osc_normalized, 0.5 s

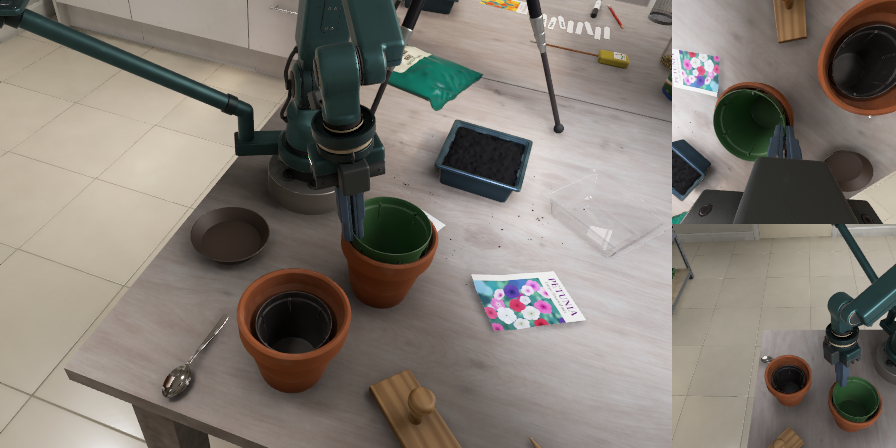R 240 17 129, -1 17 -99, 9 -98 -17, 2. Camera 719 -128 613, -70 18 -69, 17 98 8

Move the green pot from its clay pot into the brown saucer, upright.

[-0.002, 0.015, 0.059, 0.000, 0.000, 0.000, 1.00]
